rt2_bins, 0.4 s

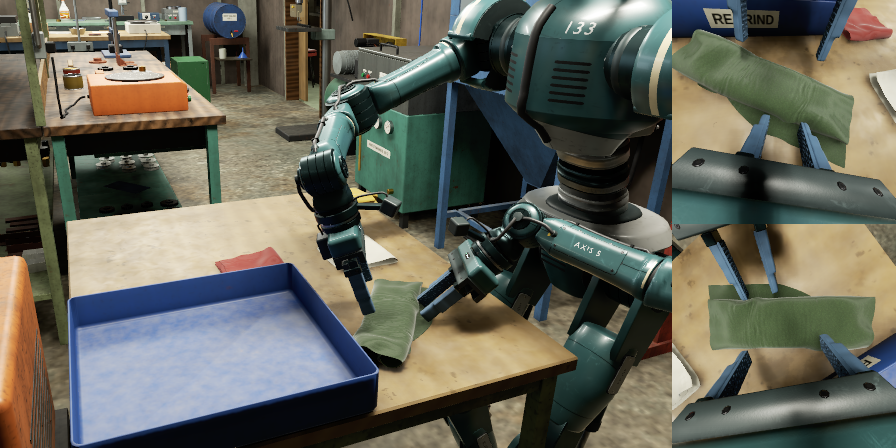R 446 3 56, -31 15 -94, 46 89 -1, 96. L 342 31 17, 62 -33 -71, -47 -88 0, 40. Base. Camera 891 757 518, -43 -83 -37, -89 45 2

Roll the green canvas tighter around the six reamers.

0 128 128 128 128 128 128 33 122 131 128 126 124 128 162 128 128 128
